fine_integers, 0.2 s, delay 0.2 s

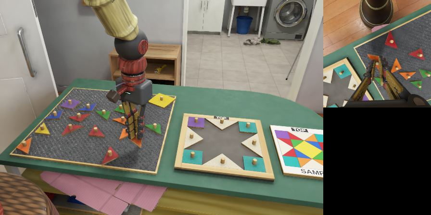R 468 -193 939, 0 1 -100, 34 94 1, 10. Camera -114 -405 1430, 82 19 -55, 22 -98 -1
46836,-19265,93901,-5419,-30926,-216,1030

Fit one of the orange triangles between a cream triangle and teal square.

49028,-30932,93744,-2181,-31317,55,814
